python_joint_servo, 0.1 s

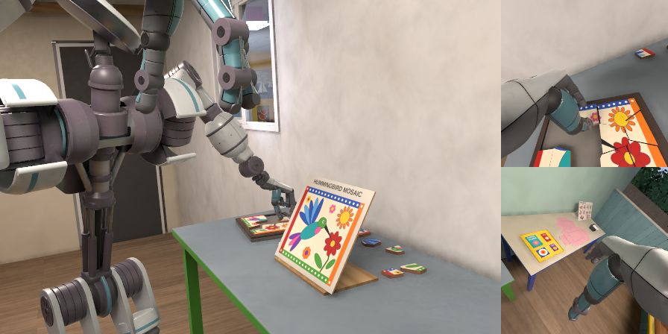R joints 107 54 -56 113 -107 101 -129, 648 -244 546, 0 0 -100, 100 0 0, 119, tips 21 -14 152, 30 130 154, 6 130 155. L joints 79 141 -129 105 134 7 -7, -70 841 50, 19 -5 -98, -32 -95 -1, 19, tips 20 -30 154, 23 -83 155, 9 -55 79. Torso joints 530. Base. Camera 969 -515 538, -66 73 -16, 75 66 -6
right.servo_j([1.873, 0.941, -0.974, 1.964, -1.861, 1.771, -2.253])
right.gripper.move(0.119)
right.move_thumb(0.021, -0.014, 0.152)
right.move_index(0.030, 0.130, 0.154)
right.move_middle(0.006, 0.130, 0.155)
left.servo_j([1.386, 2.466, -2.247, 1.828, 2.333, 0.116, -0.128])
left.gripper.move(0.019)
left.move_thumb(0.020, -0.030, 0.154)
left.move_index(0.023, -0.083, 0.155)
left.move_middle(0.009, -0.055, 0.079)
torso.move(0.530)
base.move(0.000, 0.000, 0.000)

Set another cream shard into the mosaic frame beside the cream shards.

left.servo_j([1.389, 2.460, -2.253, 1.825, 2.332, 0.121, -0.126])
left.gripper.move(0.003)
left.move_thumb(0.022, -0.051, 0.149)
left.move_index(0.026, -0.061, 0.150)
